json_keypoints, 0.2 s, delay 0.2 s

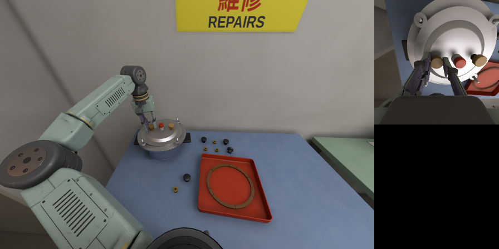R 744 156 175, 0 -8 -100, 1 -100 8, 27. Base. Camera 242 -4 562, 79 -4 -61, -5 -100 0
{"arm": {"points": [743.9, 165.7, 294.4, 744.1, 178.8, 172.9, 744.6, 132.4, 176.8]}, "base": [0.0, 0.0, 0.000]}

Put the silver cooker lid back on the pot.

{"arm": {"points": [742.9, 167.2, 294.4, 742.8, 186.6, 171.9, 743.7, 124.8, 177.9]}, "base": [-0.2, 0.0, 0.000]}
